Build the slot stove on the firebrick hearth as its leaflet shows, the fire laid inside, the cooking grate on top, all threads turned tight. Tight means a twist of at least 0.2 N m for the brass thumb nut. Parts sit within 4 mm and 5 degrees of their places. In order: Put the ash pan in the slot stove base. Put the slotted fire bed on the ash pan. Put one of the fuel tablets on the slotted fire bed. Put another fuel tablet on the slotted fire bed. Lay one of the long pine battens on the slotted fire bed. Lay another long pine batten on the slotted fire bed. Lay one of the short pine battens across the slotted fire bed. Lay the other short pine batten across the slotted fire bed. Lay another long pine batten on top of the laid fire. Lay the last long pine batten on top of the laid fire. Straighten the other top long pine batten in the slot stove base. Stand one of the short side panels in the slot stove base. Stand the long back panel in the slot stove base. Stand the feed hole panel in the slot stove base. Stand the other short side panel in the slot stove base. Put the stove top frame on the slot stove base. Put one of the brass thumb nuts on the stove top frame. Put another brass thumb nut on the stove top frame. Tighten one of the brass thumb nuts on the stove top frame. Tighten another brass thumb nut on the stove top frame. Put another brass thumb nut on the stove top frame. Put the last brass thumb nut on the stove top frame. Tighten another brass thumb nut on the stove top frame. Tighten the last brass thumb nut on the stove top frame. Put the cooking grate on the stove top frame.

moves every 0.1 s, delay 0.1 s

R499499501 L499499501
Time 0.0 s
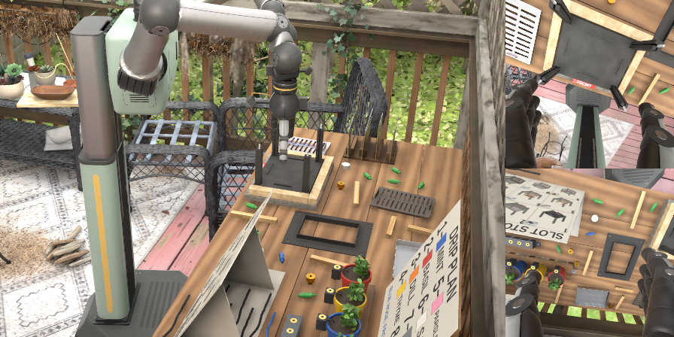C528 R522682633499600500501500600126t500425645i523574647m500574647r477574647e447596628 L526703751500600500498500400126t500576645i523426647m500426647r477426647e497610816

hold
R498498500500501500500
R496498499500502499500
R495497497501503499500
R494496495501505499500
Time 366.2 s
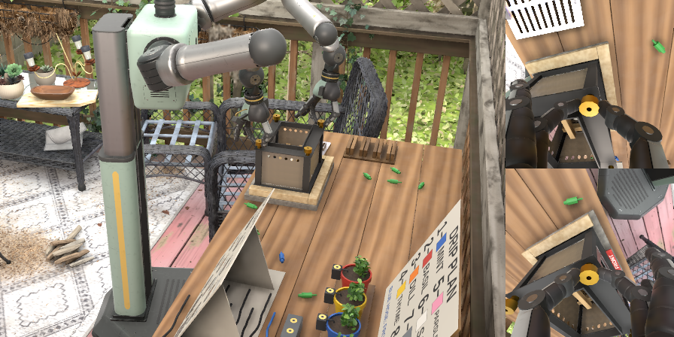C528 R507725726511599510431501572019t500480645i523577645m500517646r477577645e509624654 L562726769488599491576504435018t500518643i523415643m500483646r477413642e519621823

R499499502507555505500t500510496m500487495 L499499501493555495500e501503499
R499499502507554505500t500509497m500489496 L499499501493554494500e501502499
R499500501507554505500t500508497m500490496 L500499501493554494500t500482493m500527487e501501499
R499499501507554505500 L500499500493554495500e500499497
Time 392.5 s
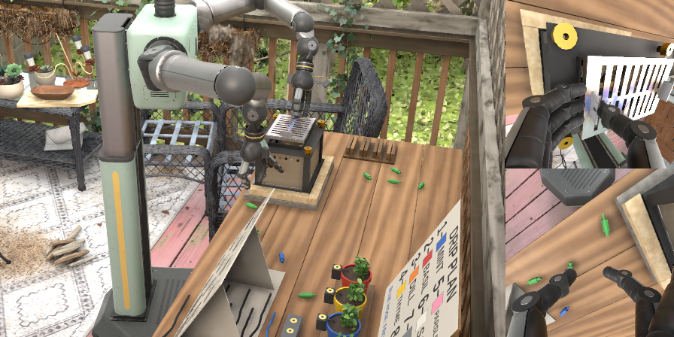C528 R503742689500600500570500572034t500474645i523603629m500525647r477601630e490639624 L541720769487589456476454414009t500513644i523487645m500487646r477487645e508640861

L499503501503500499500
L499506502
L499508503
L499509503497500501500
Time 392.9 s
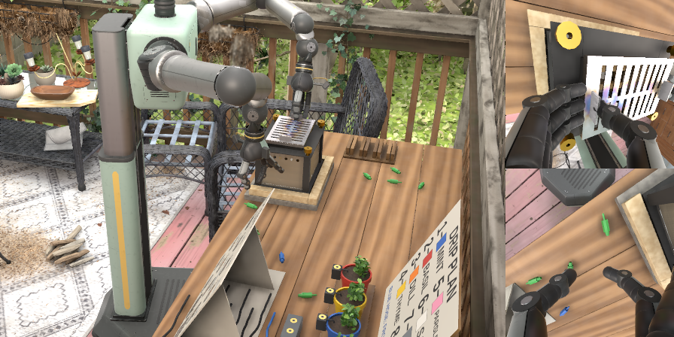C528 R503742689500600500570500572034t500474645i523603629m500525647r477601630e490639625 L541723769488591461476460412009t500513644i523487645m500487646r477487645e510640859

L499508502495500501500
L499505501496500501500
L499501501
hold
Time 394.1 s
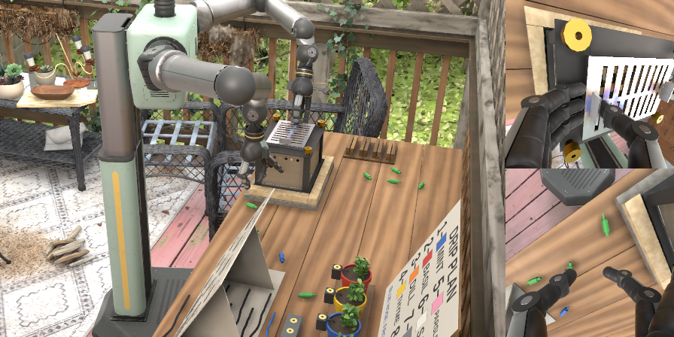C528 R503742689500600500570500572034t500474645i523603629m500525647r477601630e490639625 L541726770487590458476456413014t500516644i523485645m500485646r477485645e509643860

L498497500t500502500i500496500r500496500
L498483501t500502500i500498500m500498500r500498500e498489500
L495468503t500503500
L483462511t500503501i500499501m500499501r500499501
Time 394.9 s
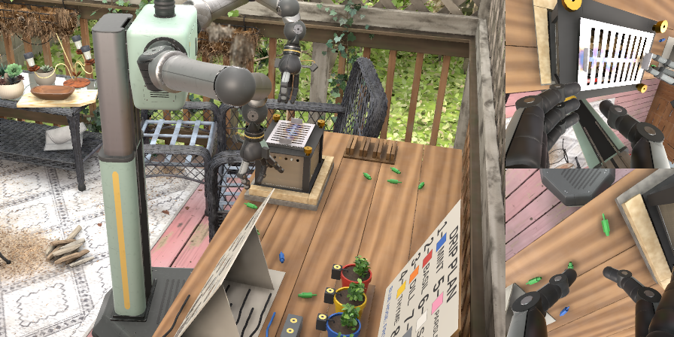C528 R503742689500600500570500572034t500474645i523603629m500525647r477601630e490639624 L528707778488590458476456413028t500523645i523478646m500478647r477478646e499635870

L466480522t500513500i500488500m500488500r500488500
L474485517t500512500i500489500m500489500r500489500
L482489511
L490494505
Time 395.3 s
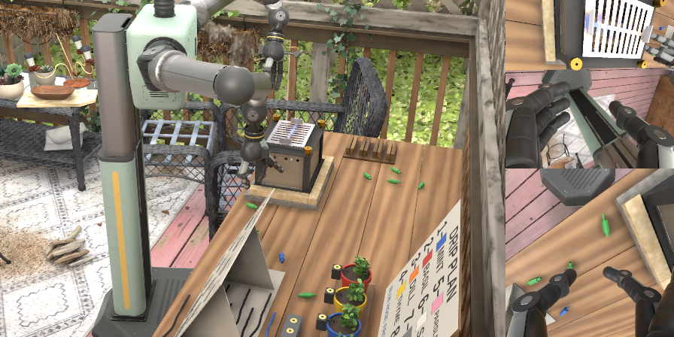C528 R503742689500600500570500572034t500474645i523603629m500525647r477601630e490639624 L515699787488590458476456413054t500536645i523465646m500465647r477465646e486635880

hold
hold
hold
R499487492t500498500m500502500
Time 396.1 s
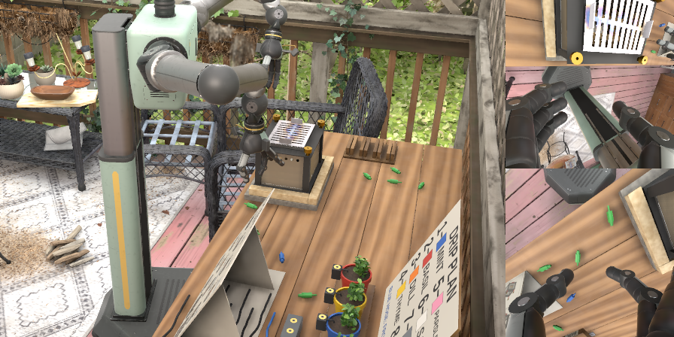C528 R503730681500600501570500572045t500468645i523603629m500531647r477601630e480636618 L514699788487590458476456414059t500539644i523463646m500463647r477463646e484635882

R499468477e471486490
R500476484e481490495
R500483490e489494497
R499490494e495496500
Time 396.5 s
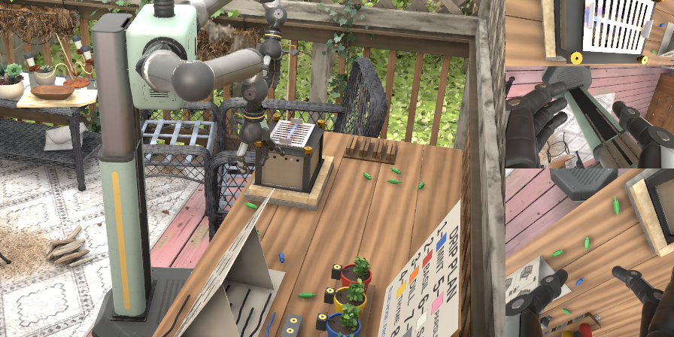C528 R503717672500600501570499572059t500461645i523603629m500537647r477601630e465631612 L514699787487590458476456413059t500539644i523463646m500463647r477463646e484635882

hold
hold
hold
hold
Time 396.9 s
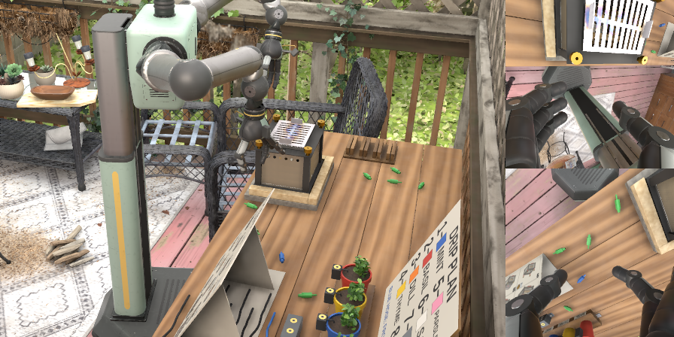C528 R503717672500600500570500572059t500461645i523603629m500537647r477601630e465631612 L514699787487590458476456413059t500539644i523463646m500463647r477463646e484635882

hold
hold
hold
hold
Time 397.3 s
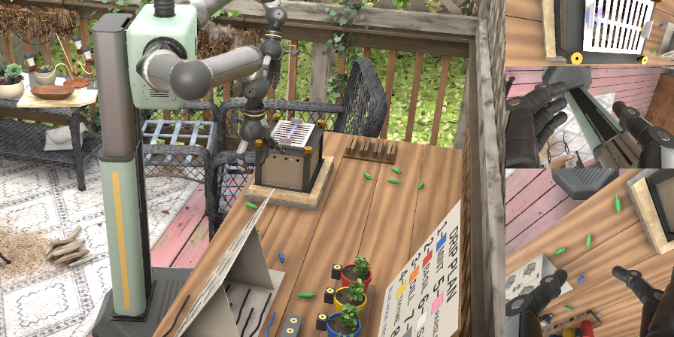C528 R503717672500600500570500572059t500461645i523603629m500537647r477601630e465631612 L514699787487590458476456413059t500539644i523463646m500463647r477463646e484635882

hold
hold
hold
hold
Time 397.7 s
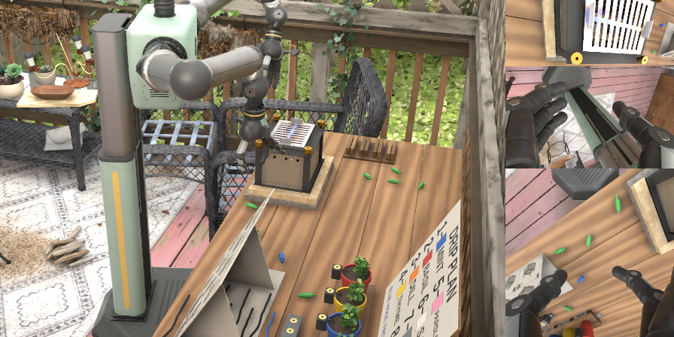C528 R503717672500600500570500572059t500461645i523603629m500537647r477601630e465631612 L514699787487590458476456413059t500539644i523463646m500463647r477463646e484635882

done
